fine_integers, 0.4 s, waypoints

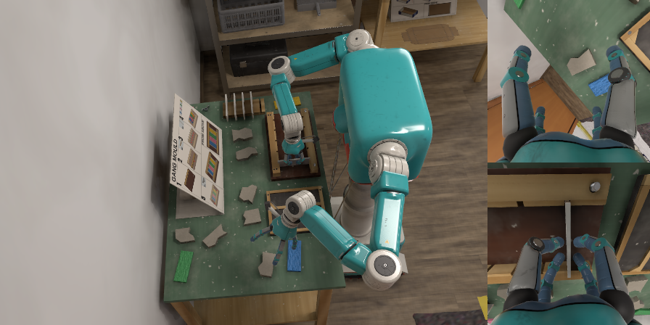R 313 22 43, -1 5 -100, 67 74 3, 25, tips 0 -19 123, 19 0 123, 0 19 123, -18 0 123. L 399 425 145, 43 18 -89, 4 -98 -18, 126, tips 0 73 123, 73 0 123, 0 -73 123, -73 0 123. Base. Camera 348 1031 1509, 9 -56 -82, -99 -1 -11
31322,2169,4261,-11244,-29008,-602,2458,0,-1897,12316,1895,0,12320,0,1901,12279,-1846,0,12273,39861,42536,14539,-28847,-29,-6508,12610,0,7271,12312,7279,0,12309,0,-7277,12309,-7277,0,12310,0,0,0

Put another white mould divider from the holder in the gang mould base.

32343,180,8261,-12890,-28879,-1536,2488,0,-1985,12226,1944,0,12239,0,1964,12280,-1856,0,12274,39805,42459,14568,-28823,182,-6523,12610,0,7274,12311,7281,0,12307,0,-7281,12307,-7281,0,12307,10,-1,-1
